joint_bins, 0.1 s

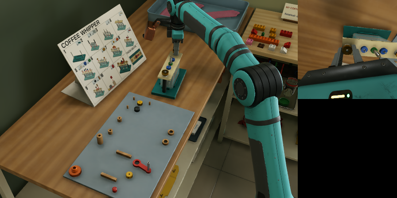R joints 63 28 66 0 86 -69, 458 -773 126, 0 0 -100, -10 99 0, 29. Camera 458 527 980, 7 -74 -67, -100 -10 1

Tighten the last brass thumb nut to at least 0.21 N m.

128 128 128 128 128 167 0
